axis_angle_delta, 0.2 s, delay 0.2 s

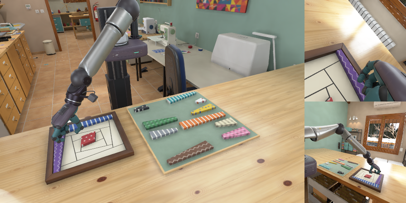R 600 -341 56, 1 1 -100, 47 -88 -1, 27, tips 16 18 107, 16 76 107, 6 44 73, -10 41 64, -22 40 57. Base. Camera 1229 -240 536, -80 32 -51, 38 92 -3

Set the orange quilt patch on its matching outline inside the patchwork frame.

position: -0.1 5.4 0.2; rotation: 0.00 0.01 1.00 28.7; gripper: 2.7; thumb: 0.0 0.1 0.0; index: 0.0 -0.1 0.0; middle: 0.0 0.0 0.0; ring: 0.0 0.0 0.2; little: 0.1 0.0 0.2
base: 0.0 0.0 0.0
